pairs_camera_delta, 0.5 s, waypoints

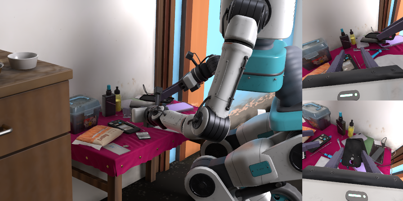R 41 -17 1999, -78 45 43, 32 -30 90, 68. L -63 37 1866, -40 -7 91, 92 -6 40, 60. Base. Camera 706, 2 -95 -32

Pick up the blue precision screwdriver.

R: position x=+0 y=+0 z=+0 grip=-10 | L: position x=+11 y=-5 z=-5 rotation rx=-6.0 ry=+26.4 rz=+16.1
